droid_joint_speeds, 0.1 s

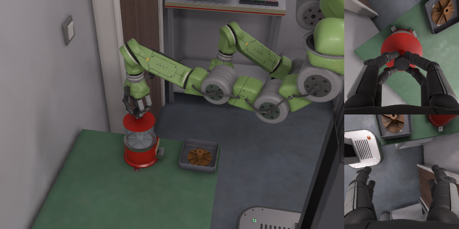R joints 2 -42 66 99 130 147 130, 392 -171 194, 18 14 -97, 98 -14 16, 126, tips 18 -74 147, 18 74 147, -18 74 147, -18 -74 147. L joints -15 41 40 22 46 -129 29, 649 45 229, 0 0 -100, -85 53 0, 9, tips 19 12 146, 18 -13 145, -18 -13 146, -18 14 146. Torso joints 782. Base. Camera 289 1171 1212, 15 -75 -65, -98 -19 -1

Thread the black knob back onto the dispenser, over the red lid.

[0.00, 0.00, 0.00, 0.00, 0.00, 0.00, 0.00, 0.00, 0.000, 0.000, 0.000, 0.000, 0.000, 0.000, 0.000, 0.000, 0.000, 0.000, 0.000, 0.000, 0.00, 0.05, -0.25, 0.30, 0.12, -0.18, -2.12, 1.00, 0.000, 0.000, 0.000, 0.000, 0.000, 0.000, 0.000, 0.000, 0.000, 0.000, 0.000, 0.000, 0.000, 0.000, 0.000, 0.00]
